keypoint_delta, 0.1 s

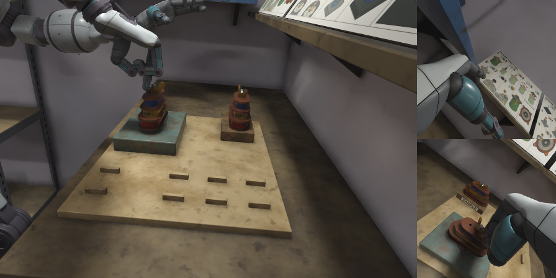R -144 187 674, 9 100 3, 99 -9 7, 0, tips 30 55 100, 26 63 155, 8 54 93. L -73 29 918, 70 -8 -71, -65 35 -68, 119, tips 21 14 152, 30 -130 154, 6 -130 154. Camera 350, 3 43 90, 100 -7 0

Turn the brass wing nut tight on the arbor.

R494500512500500501500500502t500500500i503484494m500500500 L499500502500500500500500500
